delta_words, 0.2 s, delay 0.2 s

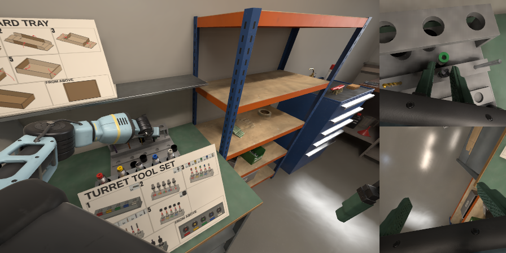R 361 302 86, -1 100 0, -87 -1 50, 110. L -226 538 636, -3 81 58, 100 -1 6, 26. Base. Camera 605, 0 58 81, 100 0 0

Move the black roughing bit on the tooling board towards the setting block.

R right 0 L down 3 away 2 tipaway 0 B500500500
